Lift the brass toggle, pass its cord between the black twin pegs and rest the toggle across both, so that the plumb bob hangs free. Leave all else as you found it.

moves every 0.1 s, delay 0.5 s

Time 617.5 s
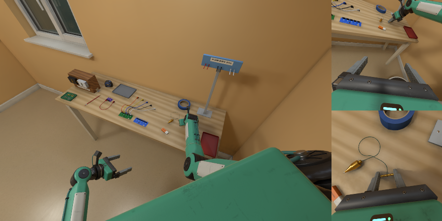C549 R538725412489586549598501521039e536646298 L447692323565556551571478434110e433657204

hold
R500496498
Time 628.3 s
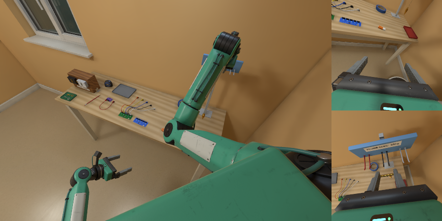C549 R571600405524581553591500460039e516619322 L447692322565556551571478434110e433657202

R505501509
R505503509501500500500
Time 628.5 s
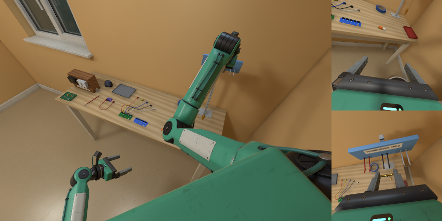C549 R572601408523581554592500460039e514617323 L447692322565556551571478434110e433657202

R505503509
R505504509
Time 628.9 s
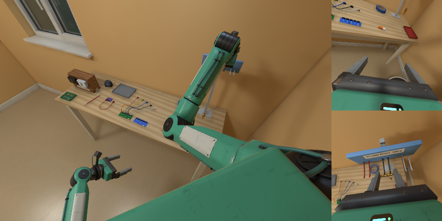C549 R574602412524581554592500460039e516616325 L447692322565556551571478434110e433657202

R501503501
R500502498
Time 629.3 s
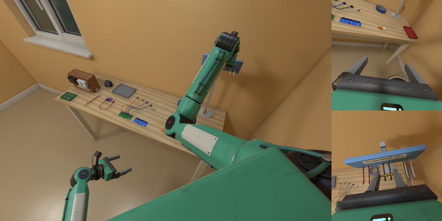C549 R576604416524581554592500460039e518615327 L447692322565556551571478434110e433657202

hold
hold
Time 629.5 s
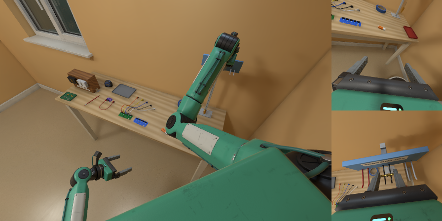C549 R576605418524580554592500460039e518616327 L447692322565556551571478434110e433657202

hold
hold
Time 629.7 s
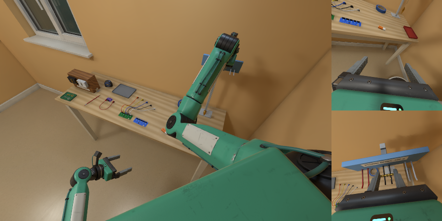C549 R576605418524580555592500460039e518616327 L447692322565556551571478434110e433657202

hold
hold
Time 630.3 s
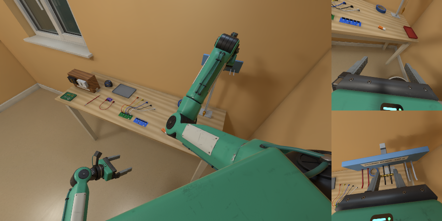C549 R576605418524580555592500460039e518616327 L447692322565556551571478434110e433657202

R500497497
R497491491
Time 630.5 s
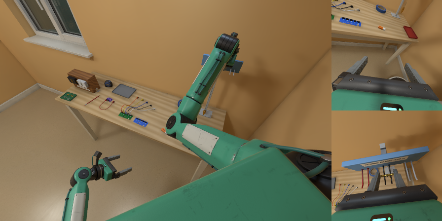C549 R576605418524580555592500460040e518616327 L447692322565556551571478434110e433657202

R494483484
R488476471502500500500e488501492
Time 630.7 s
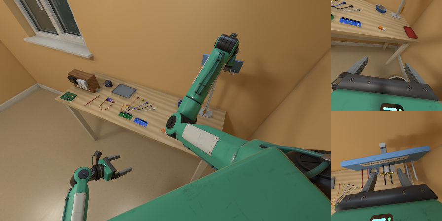C549 R576606418524580554592500460060e518616326 L447692322565556551571478434110e433657202

R484473460504500499500
R480476453505500498500
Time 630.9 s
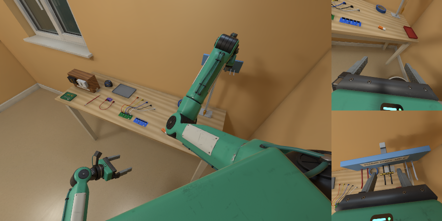C549 R576606417524580554592500460060e518616326 L447692322565556551571478434110e433657202

R480480452506500497500e478511472
R483488459505500498500e490517475
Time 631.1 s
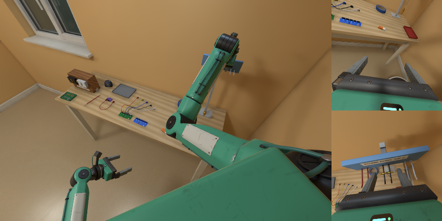C549 R575604415524580554592500460060e516615326 L447692322565556551571478434110e433657202

R488493470504500498500e502519481
R495497484e505513490
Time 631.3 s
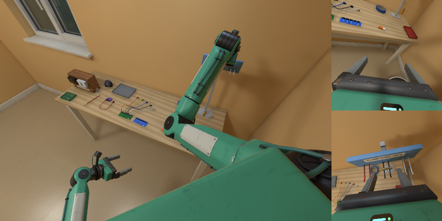C549 R572598409524579556592500460060e513616323 L447692322565556551571478434110e433657202

Re503505497
hold
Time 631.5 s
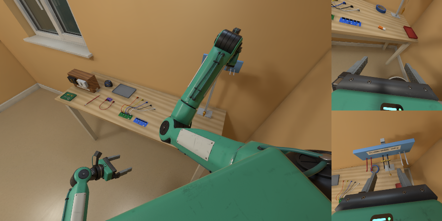C549 R568594399525576559592500460060e508618317 L447692322565556551571478434110e433657202

hold
hold
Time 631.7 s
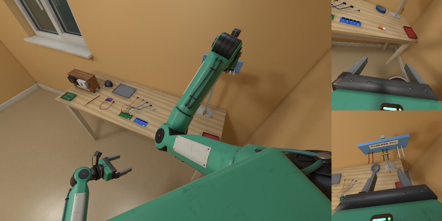C549 R565591392527573562592500460060e508622313 L447692322565556551571478434110e434657203

hold
hold
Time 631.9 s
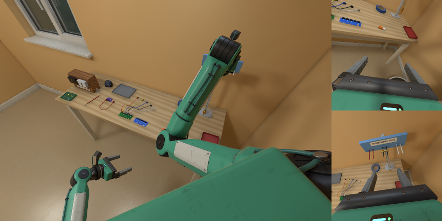C549 R564591389527572563592500461060e509624312 L447692322565556551571478434110e433657203

hold
hold
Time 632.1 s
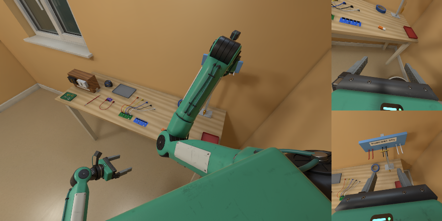C549 R564591389527573563592500461060e509624312 L447692322565556551571478434110e433657202

hold
hold
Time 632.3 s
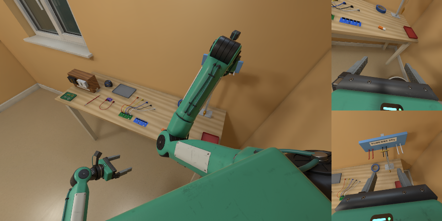C549 R564591389527573563592500461060e509624312 L447692322565556551571478434110e433657202

hold
hold
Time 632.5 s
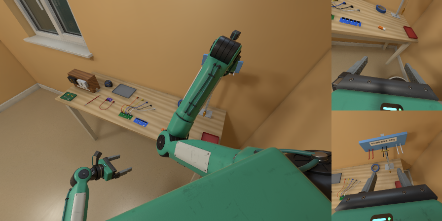C549 R564591389527573563592500461060e509624312 L447692322565556551571478434110e433657203

hold
hold
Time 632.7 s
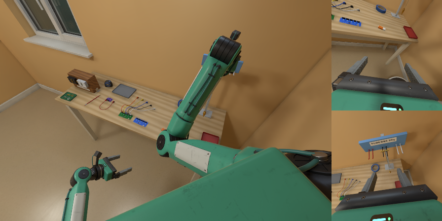C549 R564591389527573563592500461060e509624312 L447692322565556551571478434110e433657202

hold
hold
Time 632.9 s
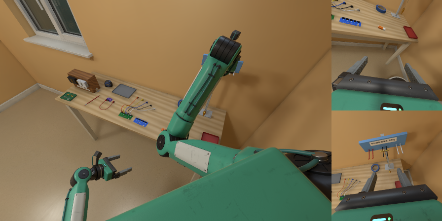C549 R564591389527573563592500461060e509624312 L447692322565556551571478434110e433657203

hold
hold
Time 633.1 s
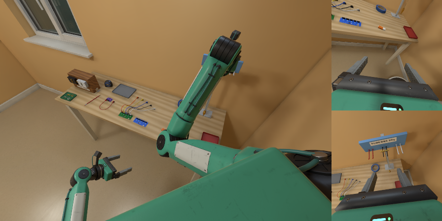C549 R564591389527573563592500461060e509624312 L447692322565556551571478434110e433657203

hold
hold
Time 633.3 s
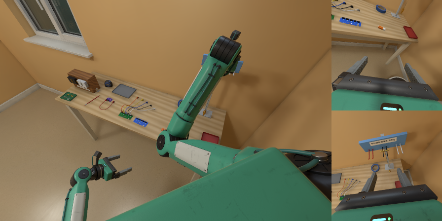C549 R564591389527573563592500461060e509624312 L447692322565556551571478434110e433657203

hold
hold
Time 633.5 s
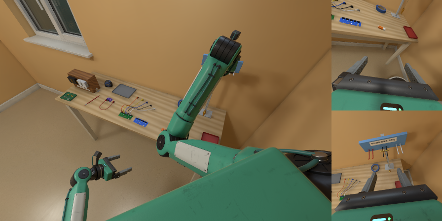C549 R564591389527573563592500461060e509624312 L447692322565556551571478434110e433657203

hold
hold
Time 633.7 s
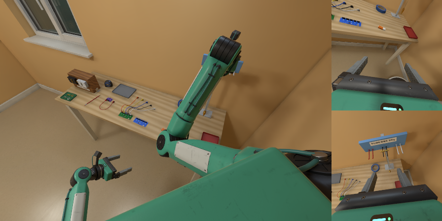C549 R564591389527573563592500461060e509624312 L447692322565556551571478434110e433657203

hold
hold
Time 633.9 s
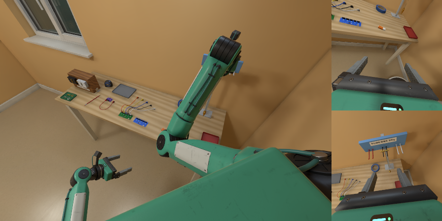C549 R564591389527573563592500461060e509624312 L447692322565556551571478434110e433657203

hold
hold
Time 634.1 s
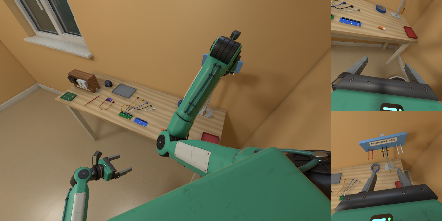C549 R564591389527573563592500461060e509624312 L447692322565556551571478434110e433657203

hold
hold
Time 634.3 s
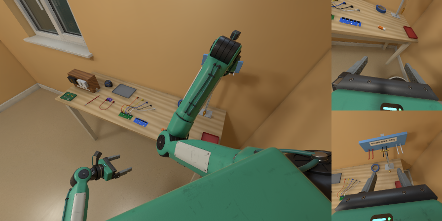C549 R564591389527573563592500461060e509624312 L447692322565556551571478434110e433657203

hold
hold
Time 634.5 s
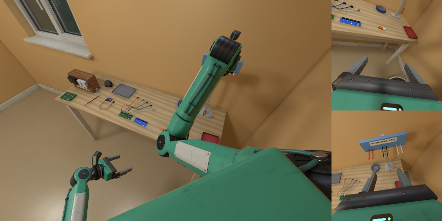C549 R564591389527573563592500461060e509624312 L447692322565556551571478434110e433657203

done
